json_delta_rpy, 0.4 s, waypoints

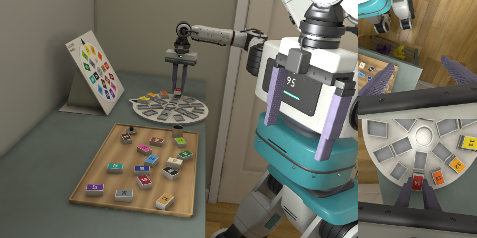R 152 -643 55, 0 0 -100, 79 -61 0, 26. L 319 222 285, 0 0 -100, 0 100 0, 128. Base. Camera 760 633 551, -40 -82 -41, -91 40 8

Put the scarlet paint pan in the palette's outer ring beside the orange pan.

{"right": {"position": {"x": -0.6, "y": -1.7, "z": -16.4}, "rotation": {"roll": 0.0, "pitch": 0.0, "yaw": 0.5}, "grip": 0.17}, "left": {"position": {"x": 0.2, "y": -0.1, "z": 0.3}}, "base": {"forward": -0.1, "left": 0.0, "turn_left": 0.0}}
